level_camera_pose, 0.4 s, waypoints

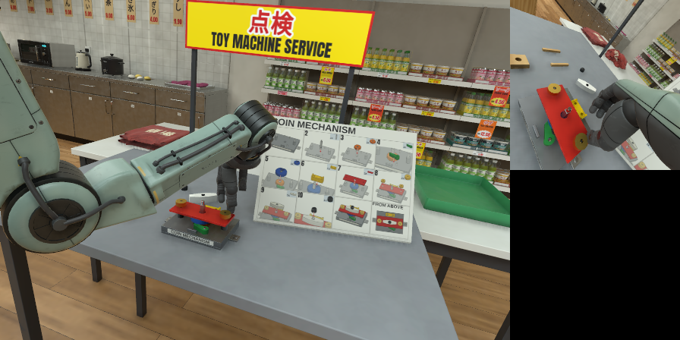R -33 348 677, 0 100 0, -20 0 98, 35, tips 14 31 147, 31 86 150, 9 86 149, -13 48 80. Base. Camera 419, 4 35 93, 99 -10 0
R492587419500600500480500598035t500500500i500500500m500500500r500500500 B500500500

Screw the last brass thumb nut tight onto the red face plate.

R493587418500600500480500598051t505484502i500499500
